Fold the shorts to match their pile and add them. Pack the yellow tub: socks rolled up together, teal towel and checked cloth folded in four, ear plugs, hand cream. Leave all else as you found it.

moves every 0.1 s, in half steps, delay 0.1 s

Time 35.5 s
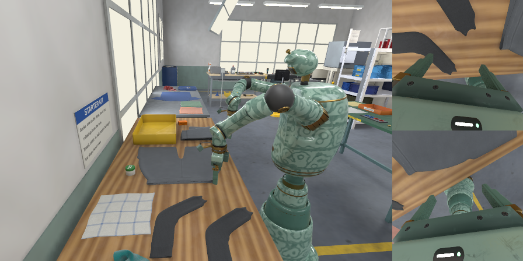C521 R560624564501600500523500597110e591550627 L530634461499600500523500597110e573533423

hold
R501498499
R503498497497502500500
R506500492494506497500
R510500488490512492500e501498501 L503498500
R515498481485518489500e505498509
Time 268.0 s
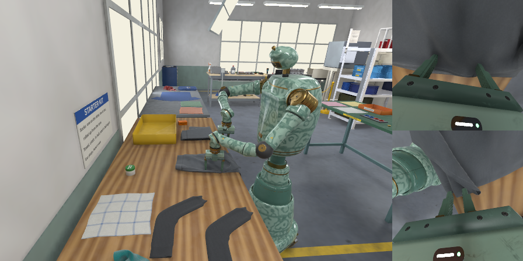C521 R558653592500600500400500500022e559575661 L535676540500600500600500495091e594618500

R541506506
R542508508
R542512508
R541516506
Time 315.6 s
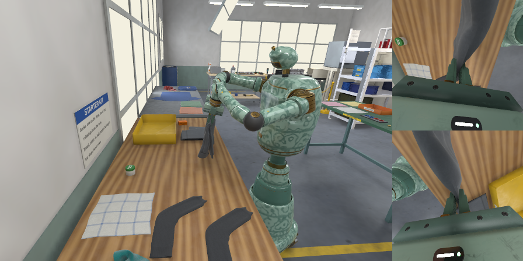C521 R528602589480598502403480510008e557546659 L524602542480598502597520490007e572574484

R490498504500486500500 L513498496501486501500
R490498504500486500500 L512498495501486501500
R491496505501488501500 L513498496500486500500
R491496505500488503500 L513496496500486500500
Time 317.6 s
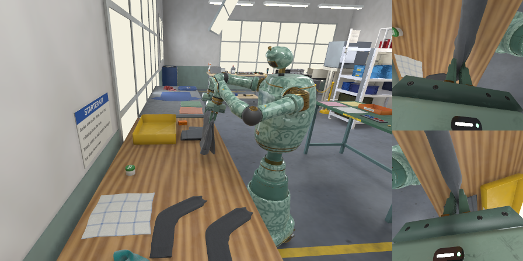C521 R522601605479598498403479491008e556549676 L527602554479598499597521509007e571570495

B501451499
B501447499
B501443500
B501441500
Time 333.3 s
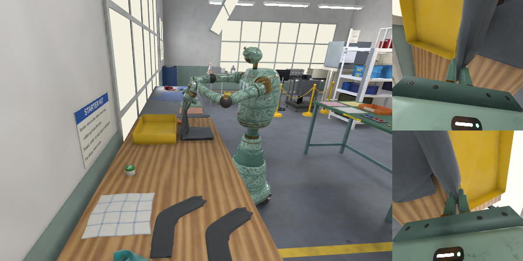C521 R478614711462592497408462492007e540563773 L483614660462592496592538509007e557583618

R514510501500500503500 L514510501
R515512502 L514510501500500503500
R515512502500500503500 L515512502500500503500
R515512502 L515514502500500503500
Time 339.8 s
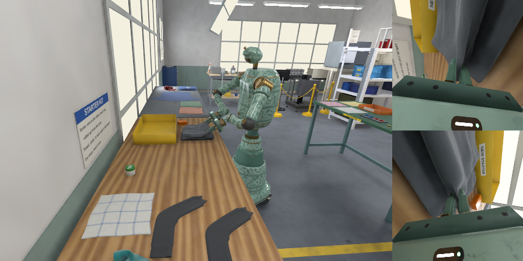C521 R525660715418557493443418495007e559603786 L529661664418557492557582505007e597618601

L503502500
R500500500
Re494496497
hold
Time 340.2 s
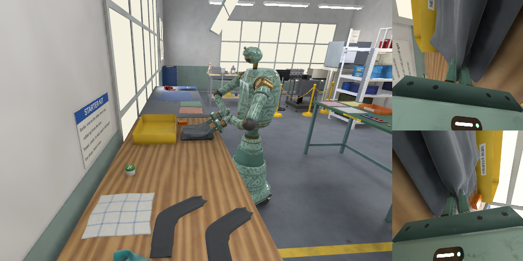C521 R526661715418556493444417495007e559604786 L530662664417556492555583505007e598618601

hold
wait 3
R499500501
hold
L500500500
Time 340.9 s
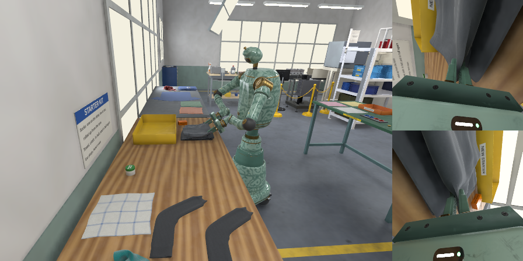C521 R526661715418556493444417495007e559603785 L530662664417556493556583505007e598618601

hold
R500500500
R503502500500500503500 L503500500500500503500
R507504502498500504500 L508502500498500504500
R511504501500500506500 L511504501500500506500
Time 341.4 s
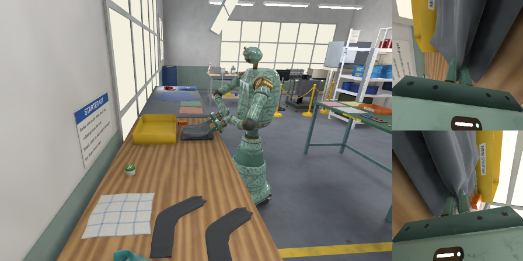C521 R526662715417556492445417495007e559603785 L530662664417555492555583505007e598618601

R511506501500500508500 L511504501501500507500
R511506501500500508500 L511506501500500506500
R511506501500500506500 L511506501498500507500
R507502502498500504500 L510504502
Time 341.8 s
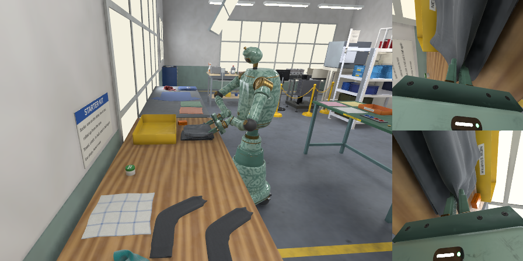C521 R528663715415551492449414495007e561606785 L533663665415552492552586505007e600619601

R503500500
hold
R500500500
hold
R500498500500500500509 L500498500500500500509
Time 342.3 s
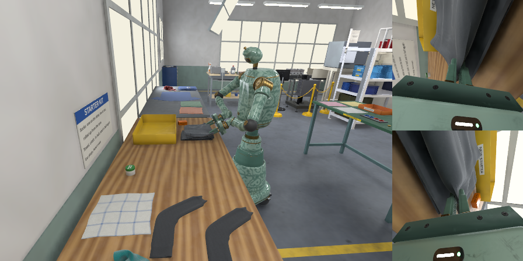C521 R529664715414550492450413496007e562607785 L534664665414550492550587504007e601620601

R497496500 L499496499
R497494500501500501509 L496494498500500500507
R497494500 L496492498
R503494500 L503492500500500500503
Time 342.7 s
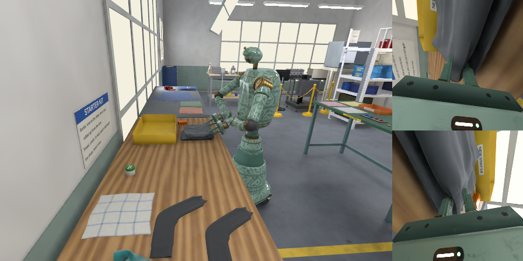C521 R529663716413550492451413496024e562607785 L533663665414550492550587504024e601620601

R513494502 L514494501
R523496501 L522496504
R527496503 L527496503e509502498
R527494503500502500505e510508502 L528494504
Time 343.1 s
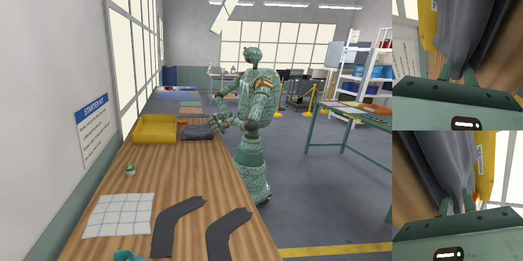C521 R531662716413550492451413495024e563608786 L536662665414550492550587504027e602620601

R530494503e510508502 L527494503
R531492501500500500500 L531492501
R534488502500500500497 L535488503
R532480503 L532480503
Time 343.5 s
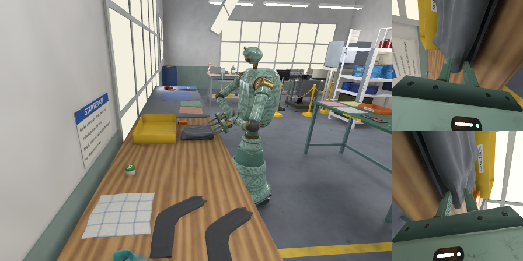C521 R537661716414550492451413496029e565610786 L542661665414550492550587504027e605621600

R527468503 L527470503
R518472502 L517470501
R507486502 L508484500
hold
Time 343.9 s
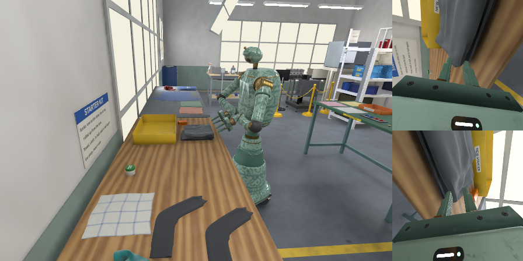C521 R543655717414550492450413496026e569612788 L548655666414550492550587504027e609621599

hold
hold
R498490504497498494506 L497492500506496495505
R492480510496498487511 L496486501510492488511
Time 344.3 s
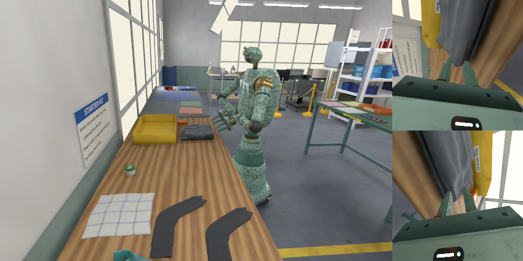C521 R543655717414550492450414496026e569612789 L548655666414550492550586505027e609622600

R488476514496498484500 L494482503512490486500
R488476514496498484506e478462526 L494482503512488486506
R487478515495498486500 L496482504512488486500
R485478513495498486506 L496482504512488486506
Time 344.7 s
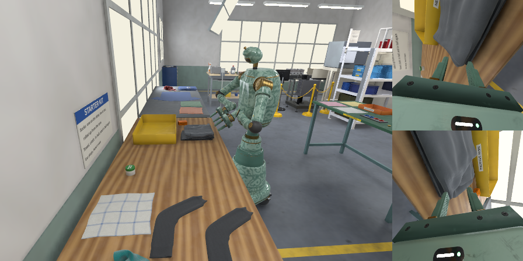C521 R541650720420559489440420497043e565606794 L547651666420560490558580517044e610623601

R485478513496498484500 L494480505513488485500e496510520
R485478513497498481507 L494480505513488485506e496512522
R482480513495498483500 L494480505513488485500
R482482513495498483506 L494480505513488485507
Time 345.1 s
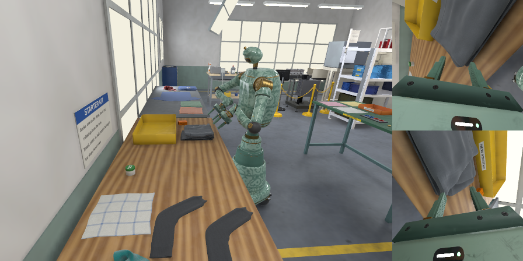C521 R537645723429569486431428499056e562597800 L546647667429569490564570530056e610626606

R482482513495496483500 L495480507513488485500
R481482512495496483507 L495480507515486484507
R478486512495498480500 L495478507514486482500
R477488510495498480508 L494478508514486482507
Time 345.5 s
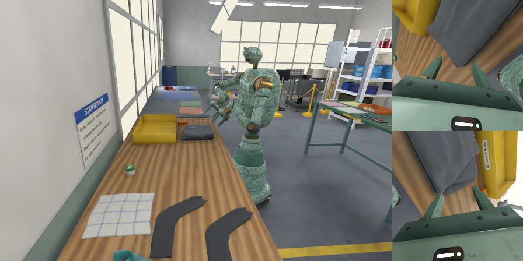C521 R533642726439577482422438500069e561588806 L544643669439579492569558544070e611629614

R477492510495498480500 L492476510515486484500
R477496510494498481503 L495476510515486484504
R476498509492496483500 L494476508512482486500
R476498509494494487500 L494478508509478489500e500506589
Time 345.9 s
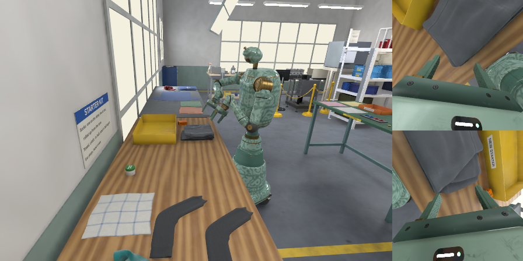C521 R528641728451584478413450501080e561580810 L543638670450587496570543557081e612634630

R484498504496496493500 L497486506503484494500e487498536
Le470492476
L502498496500500500500e460488444
L502500496e456482437
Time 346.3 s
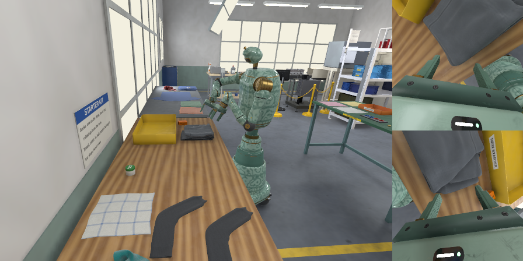C521 R525641729456586475411455500080e562577812 L543636671454588494566539564081e609634638

Le451474434
L501502501e445466434
L503502500e441458432
L503502497500500497500e436448433
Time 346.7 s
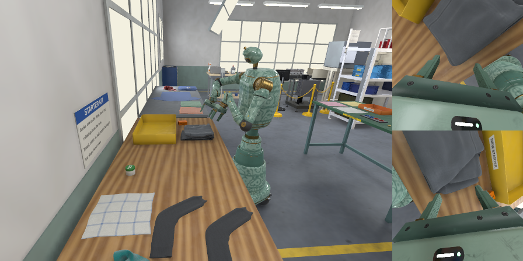C521 R525641729456586475411454500080e562578812 L543636672453588494566539564081e599629624

Le435438438
L501500499e435432443
L501500499e439428451
L503502497e442424461
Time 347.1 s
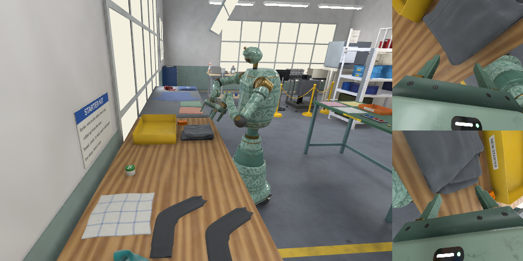C521 R525641728456586475411454500080e562578812 L543636671454588494566539565081e585616611

Le445422466
L501500499e447420475
R499498501499500499503 L500498500500500497503e453422484
R487500504497498494500 L499490501503490494500e463440498
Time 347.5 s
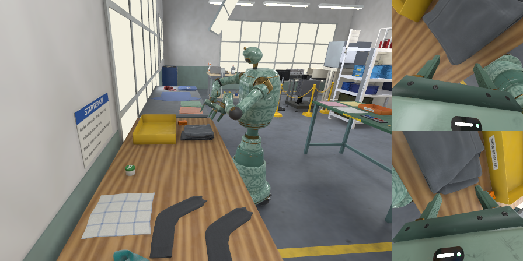C521 R525641728456586475411455500082e562578812 L543636671453588494566539565082e573600603

R476500506495496488504 L497480506508480490503
R471500507492496485500 L495478510508476488500
R469500507492496485503 L494476511508476488504
R466500507494496487500 L494476511508476488500
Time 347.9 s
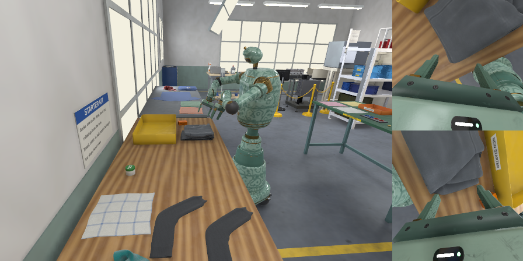C521 R520641730464589470407463500090e562575813 L542632673461592492558531575091e566590605

R464500505494494487503 L495476510509476489503
R466502504494494487500 L497478511508476490500
R466500504494496487503 L495478513508476490503
R464502505494496487500 L495478513509476489500
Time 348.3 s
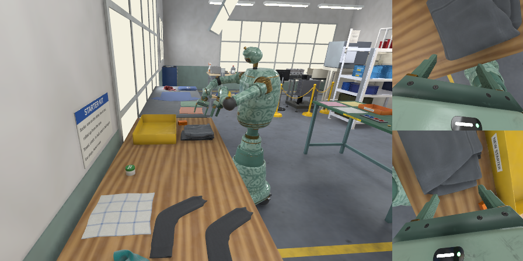C521 R512642731475590465404472498096e560573812 L541627675470595492545522586097e562584608

R463502504492496488503 L498480513509478489503
R463502501492496488500 L498480513508478490500
R464504503494496487503 L497480514508478490500
R464504503495496488500 L495480513506480492500
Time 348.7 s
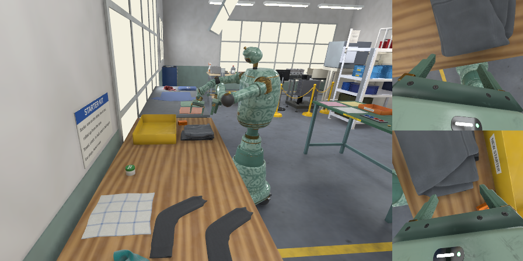C521 R504642731485590459402482496102e557574809 L540623678478597493531513594100e559578610

R464504503493496490503 L495480513506480492505e492490510
R464504503493496490500 L498482513508480490500e494490508
R463506501496498490500 L498482513508480490500e492484510
R465506500496498490500 L497482514506482492503
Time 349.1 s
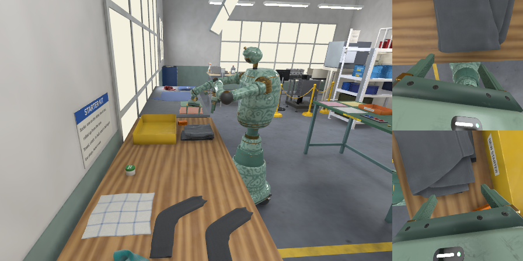C521 R496643732494589454401490494105e554576803 L539619681486599496517506598105e557574612

R466508498496496490505 L497484514506482492505
R465508500495496491500 L498482515506482492500
R466508498495498491500 L498484513506482492500
R477504499497498494500 L498490507504488496500
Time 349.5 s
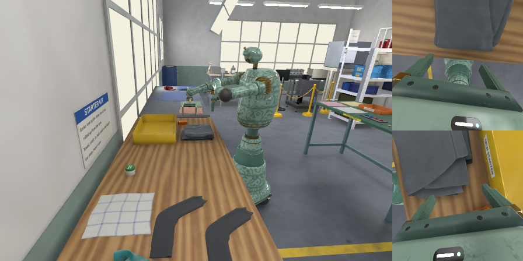C521 R488645732503587451400498491110e549579793 L538615684493600499503501600110e555571614

R493500498499500499500
R500498500
hold
R501498501501500501491 L501500499500500500491
